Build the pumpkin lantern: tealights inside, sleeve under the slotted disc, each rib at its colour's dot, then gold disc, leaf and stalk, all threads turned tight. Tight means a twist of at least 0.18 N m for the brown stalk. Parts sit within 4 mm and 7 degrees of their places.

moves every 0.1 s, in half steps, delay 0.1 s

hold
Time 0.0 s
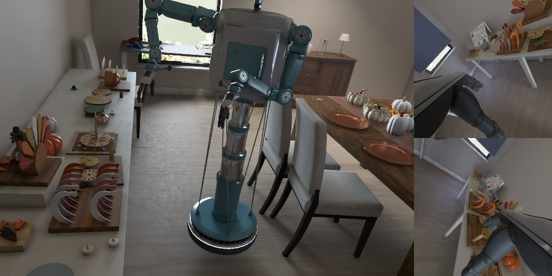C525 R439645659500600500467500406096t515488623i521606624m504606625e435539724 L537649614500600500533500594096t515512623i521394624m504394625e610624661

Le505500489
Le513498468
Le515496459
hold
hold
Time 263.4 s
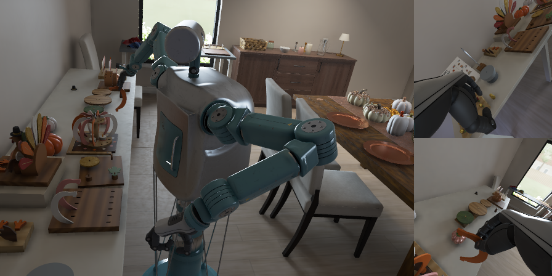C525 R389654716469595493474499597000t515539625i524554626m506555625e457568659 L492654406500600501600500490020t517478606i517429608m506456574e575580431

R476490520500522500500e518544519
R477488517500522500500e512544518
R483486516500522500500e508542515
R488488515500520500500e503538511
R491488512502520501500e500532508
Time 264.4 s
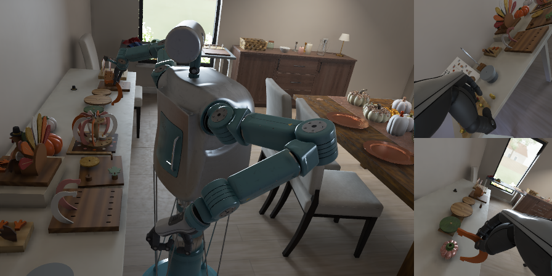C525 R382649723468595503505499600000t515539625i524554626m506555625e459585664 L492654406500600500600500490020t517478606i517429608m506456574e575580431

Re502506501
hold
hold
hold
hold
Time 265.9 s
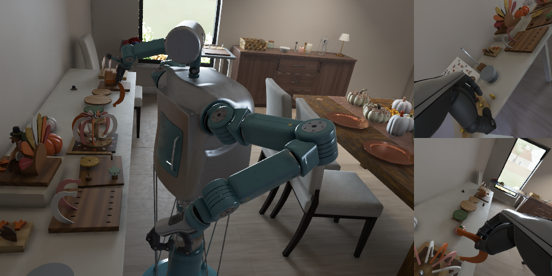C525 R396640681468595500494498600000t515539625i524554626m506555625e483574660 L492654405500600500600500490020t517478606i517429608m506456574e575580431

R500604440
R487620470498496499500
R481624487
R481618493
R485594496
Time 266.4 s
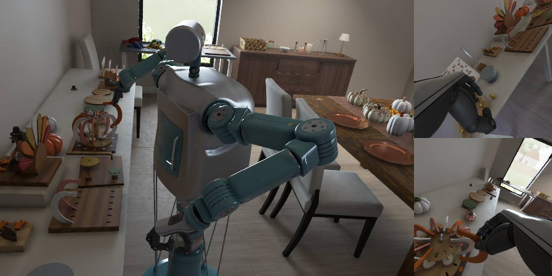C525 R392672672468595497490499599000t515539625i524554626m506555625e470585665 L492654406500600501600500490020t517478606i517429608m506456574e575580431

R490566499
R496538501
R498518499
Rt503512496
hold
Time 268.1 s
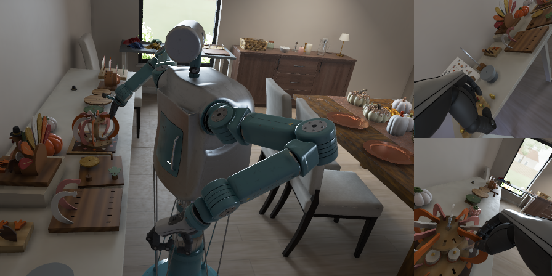C525 R390681671467594500490497599000t515539625i524554626m506555625e460591665 L492654405500600500600500490020t517478606i517429608m506456574e575580431

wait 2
R500502500
R500504500499500502500
R500508500
R500510500
R500512500
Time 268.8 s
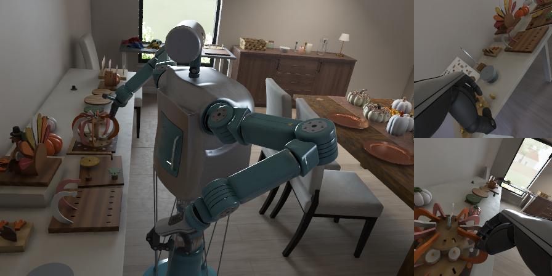C525 R390683671466594500490497599000t515539625i524554626m506555625e460592665 L492654405500600500600500490020t517478606i517429608m506456574e575580431

R500512500
hold
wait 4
Rt501506498i499497499m500497499
R500500500t501500500i500499500m500499500
R500498500t500499500i500501500m500501500
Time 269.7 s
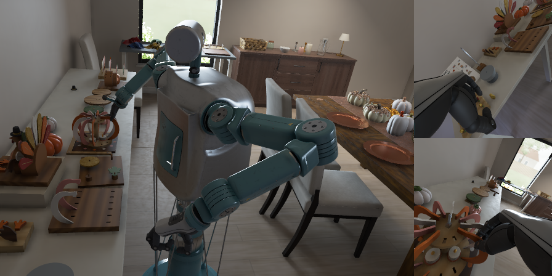C525 R390684671466594500490497599002t515538625i524555626m507555625e459592665 L492654405500600500600500490020t517478606i517429608m506456574e575580431

Rt500499500i500502500m500502500
R500498500t500499500i500503500m500503500
R500496500t500498500i500503500m500503500
R500484500t500495500i500505500m500505500
R500474500m500502500
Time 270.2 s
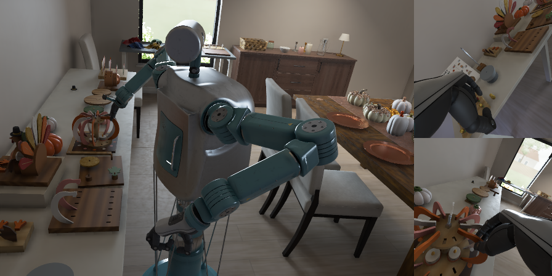C525 R390683671466594500490497599009t515535625i524559626m507560625e460592665 L492654406500600500600500490020t517478606i517429608m506456574e575580431

R500468500m500501500e522492502
R500470500e522492502
R500480500i499500500e515496500
R500494500t500500499
Ri500499499
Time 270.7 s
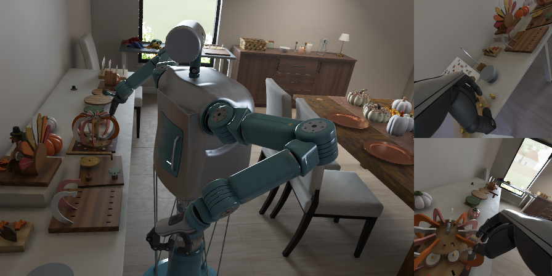C525 R390677671466594500490497599014t515532625i524561626m507561625e464590665 L492654405500600500600500490020t517478606i517429608m506456574e575580431

hold
hold
R500498500 L500496500
R500486500e494478500 L500486500e502490501
R500472500e489456501 L500472500e504478499
R500458500e487444501 L502458501e506468500
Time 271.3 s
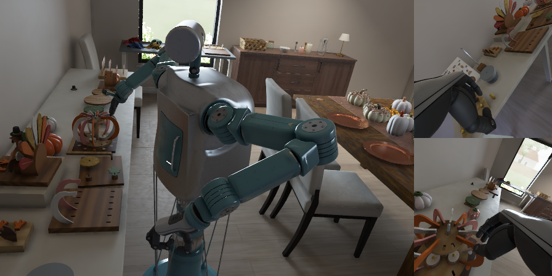C525 R390675671466594500490497599013t515532624i524560625m507561625e463586665 L492652406500600500600500490020t517478606i517429608m506456574e575578431

R500448500e494440500 L502448501e506462502
R500452500e498446501 L500450500e506464502
R500458500e498452501 L500458500e504464499
R500460500e496454501 L500460500e502464499
R500462500e496456501 L500462500e502464499
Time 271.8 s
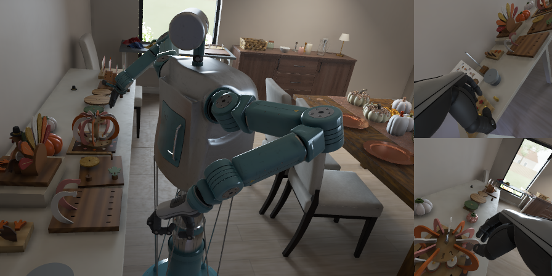C525 R390663671466594500490497599013t515532624i524560625m507561625e461572665 L492640406500600501600500490020t517478606i517429608m506456574e576569431

R500462500e496456501 L498462499e502466499
R498460499e496456501 L498462499e502464499
R500460500e496454501 L500462500e502464499
R500458500e494452500 L500460500e502460499
R500458500e492448500 L500456500e502458499
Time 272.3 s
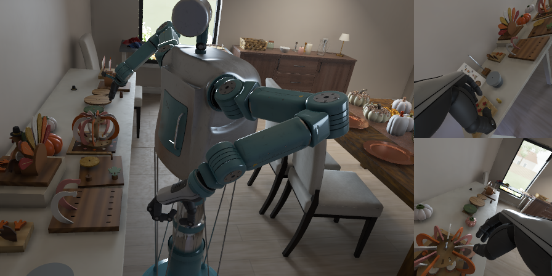C525 R390652671466594500490497599013t515532624i524560625m507561625e460560666 L492629406500600500600500490020t517478606i517429608m506456574e577559430

R500460500e490448499 L500460500e501456498
R500470500e484452498 L500470500e499460498
R500484500e486468498 L500484500e499476498
Re492486498
hold
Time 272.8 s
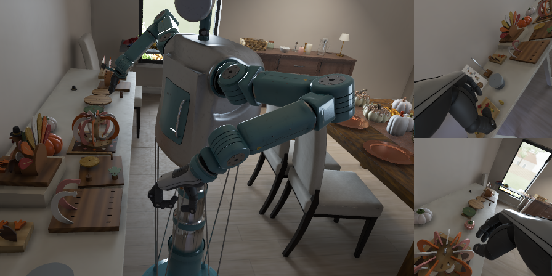C525 R390645671466594500490497599013t515532624i524560625m507561625e457551665 L492622406500600501600500490020t517478606i517429608m506456574e577552430

hold
L500498500
hold
R499494496
R500478485500498500500
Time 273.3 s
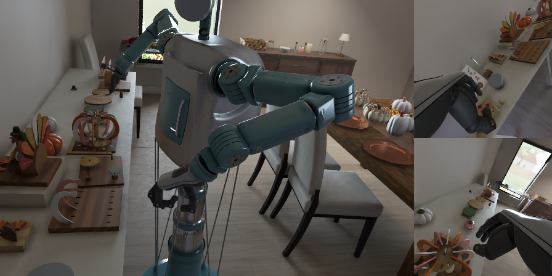C525 R390645670466594500490497599013t515532624i524560625m507561625e457551665 L492622406500600500600500490020t517478606i517429608m506456574e577552430

R501464467500492500500
R500466430501480498500
R499478394501464496500
R498490377501444496500
R496500375501428496500
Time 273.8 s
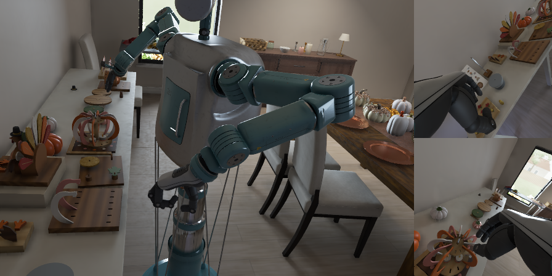C525 R389638650469595492465496594013t515532624i524560625m507561625e458549665 L492622405500600500600500490020t517478606i517429608m506456574e577552430

R498508377502420494500
R497512379502418494500
R497514379502418494500
R495516379503418495500
R495518379505418497500
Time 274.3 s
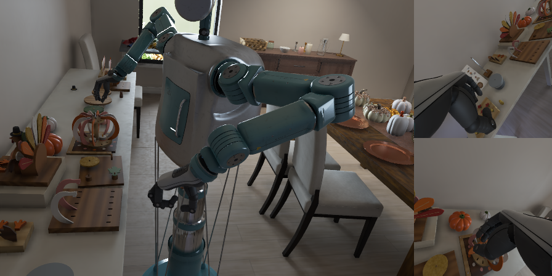C525 R389641618486597478412498547013t515532624i524560625m507561625e451551664 L492622406500600500600500490020t517478606i517429608m506456574e577552430

R495520379505420497500
R497522379505420497500
R497524379504418499500
R498524377504418501500
R496526377506420502500
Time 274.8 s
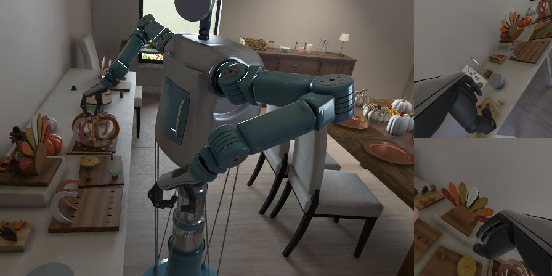C525 R388647586504598479403499475013t515532624i524560625m507561625e435562659 L492622406500600500600500490020t517478606i517429608m506456574e577552430

R495526379505420503500
R497528379505418503500
R497530379505418505500e432578430
R500532378505418505500e428568414
R499536380504418507500
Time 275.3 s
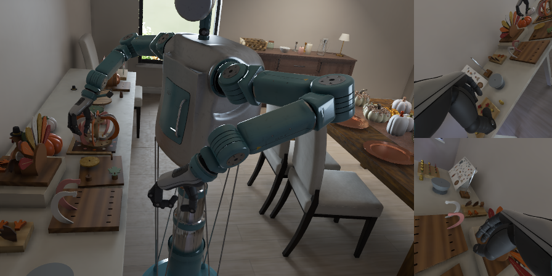C525 R387655555513599491444499417013t515532624i524560625m507561625e417582643 L492622406500600500600500490020t517478606i517429608m506456574e577552430

R501540382504418507500
R501544380502418507500
R501548380500424506500
R502558385499442504500
R504564402499460504500
